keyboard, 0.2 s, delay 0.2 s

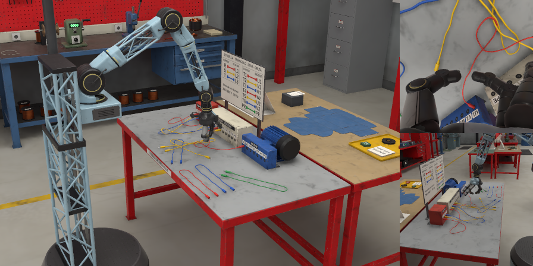R 54 1134 2715, 7 99 11, 35 -13 93, 21, tips 0 -23 158, 30 124 157, 0 21 160, -30 124 157. Camera 1222, 0 38 93, 100 0 0

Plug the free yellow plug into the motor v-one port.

> a4 f6 s22 k1 e6 j1
